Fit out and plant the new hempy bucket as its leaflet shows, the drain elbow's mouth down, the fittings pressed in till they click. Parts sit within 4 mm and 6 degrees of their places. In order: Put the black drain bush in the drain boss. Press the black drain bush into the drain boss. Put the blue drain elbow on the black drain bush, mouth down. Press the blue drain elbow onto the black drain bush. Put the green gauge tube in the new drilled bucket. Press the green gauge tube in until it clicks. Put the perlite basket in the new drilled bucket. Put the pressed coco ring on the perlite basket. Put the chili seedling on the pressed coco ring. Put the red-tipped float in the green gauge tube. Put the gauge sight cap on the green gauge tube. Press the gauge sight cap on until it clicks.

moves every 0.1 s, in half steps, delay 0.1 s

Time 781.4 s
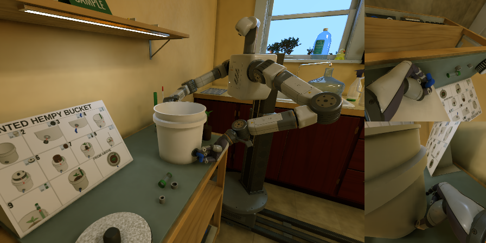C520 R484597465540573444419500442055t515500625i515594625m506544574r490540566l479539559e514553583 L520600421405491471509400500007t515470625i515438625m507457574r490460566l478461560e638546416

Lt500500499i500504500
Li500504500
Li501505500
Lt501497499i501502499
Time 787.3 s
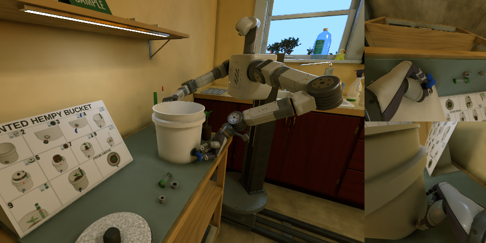C520 R483597466540572443418501443055t515499625i515594625m506544574r490540566l479539559e514553583 L519600423405513473490401488009t516473624i517443624m507455563r490457556l478458551e627530409

Lt500498500i499495501
hold
Li499495501
Rt502502500 L500500500
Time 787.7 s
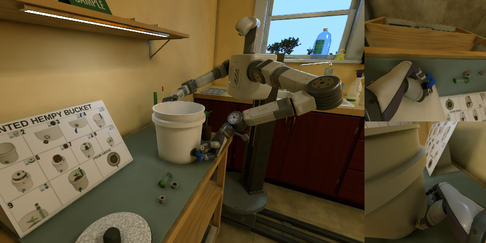C520 R483597466540572443418501443054t516500625i515594625m506544574r490540566l479539559e514553583 L519600423405513473490401488010t517472624i516439625m507455563r490457556l478458551e627530409

hold
Li500501500
Ri500500501 Li500502500
Rt501502500
Lt498499499
Rt501501500 L498500498502500504500i500502499
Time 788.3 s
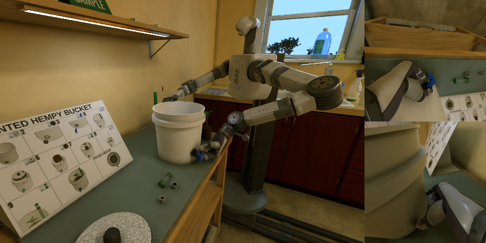C520 R483597466540572443418500443054t515501624i515595626m506544574r490540566l479539559e514553583 L519600423405513473490401488010t517472624i516438626m507455563r490457556l478458551e627530409

L498502496502498506500
Rt501500500i500498500
L500500498500500502500
hold
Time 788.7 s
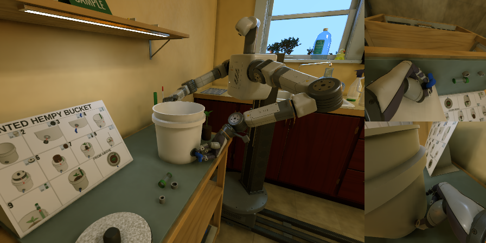C520 R483597466540572443418500443054t515500624i515594626m506544574r490540566l479539559e514553583 L519600422405511472493401487010t516472624i516440625m507455563r490457556l478458551e629532410

Rt501500500i501499499 Li501501500
Rt501499500 Lt500499501
Lt499497501i499498501m499501512r500503511l501503509
Rt500499500 Lt499496501
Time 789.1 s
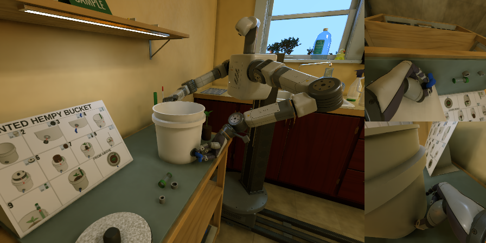C520 R483597466540572443418501443054t516500624i515594625m506544574r490540566l479539559e514553583 L519600422405511472493401487009t516472624i516439625m507456565r490458557l478459552e629532410

L500498502t499497500
Lt500495499i501504499m500499502r500500502l500500502
L500500500t500493498i501507498m500500497r500500497l500499498
Ri500500501
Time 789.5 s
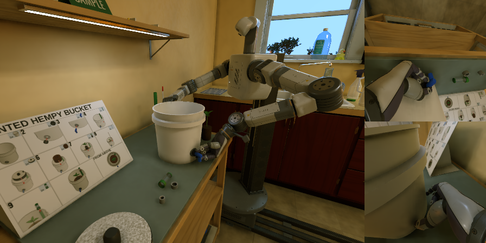C520 R483597466540572443418501443055t515499624i515594625m506544574r490540566l479539559e514553583 L519599423405511472493401487006t516469625i516441625m506456573r490460565l479461559e629532410

Lt500493498i501506498m500500497r500500497l501500497
Ri500500501 Lm500500497r500500497l501500498
Lm500500497l501500498
Lm500500497r500500497l500500498
Li500505499m500500497l500500498
Rt499500500
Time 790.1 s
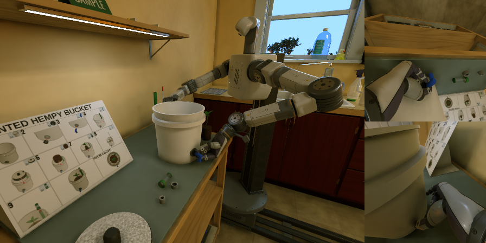C520 R483597466540572443418501443055t515499624i515594626m506544574r490540566l479539559e514553583 L519600422405511472493401487005t516469625i516441625m506456568r490460561l479460555e629532410

L500502502m500500498r500499499l500499499
hold
L500500504t500492498i501506498r500499499l500499499
Rt501500500i501499500 L500500504t500490498i501507498m500499498r500499498l500499499
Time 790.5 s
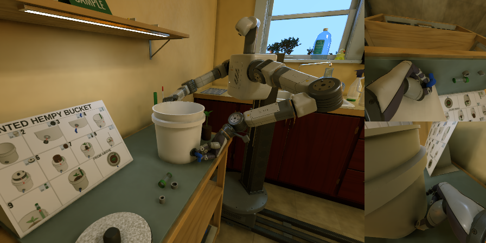C520 R483597466540572443418501443055t514499624i515595626m506544574r490540566l479539559e514553583 L519600423405511472493401487006t515469625i516442625m506456566r490459559l478459553e629532410

Lt500489497i501508497l500499498
Lt500487496i501510496m500499498r500499498
Ri501499500 Lt501486496i502511496
Lt501484495i502512495m500500499r499499499
